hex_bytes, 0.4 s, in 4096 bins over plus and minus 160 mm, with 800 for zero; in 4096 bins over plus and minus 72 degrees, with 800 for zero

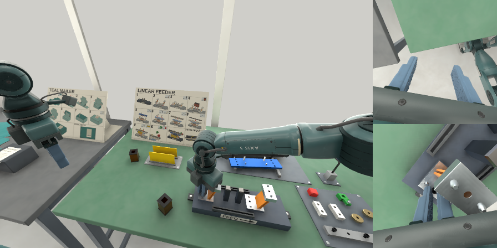R 56 457 305, 1 100 -1, 68 -1 -73, 9. L -346 276 283, 0 100 1, 80 0 -60, 58. Base. Head 11 31. Camera 511, 0 52 86, 100 0 0

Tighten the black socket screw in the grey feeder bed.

7F77F9800800800800C9280080080080080080079A800800800800800
